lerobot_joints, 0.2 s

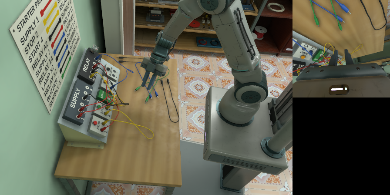R joints 3 30 -26 127 66 53 -148, 465 -50 923, 22 52 -82, -92 38 0, 21. Torso joints 536. Base. Camera 366 653 1692, 9 -63 -77, -98 -20 6
{"j1.pos": 2.7, "j2.pos": 29.9, "j3.pos": -26.1, "j4.pos": 126.9, "j5.pos": 66.2, "j6.pos": 53.2, "j7.pos": -148.2, "grip.pos": 19, "t1.pos": 536.0, "forward.pos": 0.0, "left.pos": 0.0, "turn_left.pos": 0.0}

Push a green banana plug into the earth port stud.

{"j1.pos": 10.5, "j2.pos": 39.8, "j3.pos": -23.4, "j4.pos": 123.9, "j5.pos": 68.8, "j6.pos": 61.0, "j7.pos": -163.4, "grip.pos": 19, "t1.pos": 535.3, "forward.pos": 0.0, "left.pos": 0.0, "turn_left.pos": 0.0}
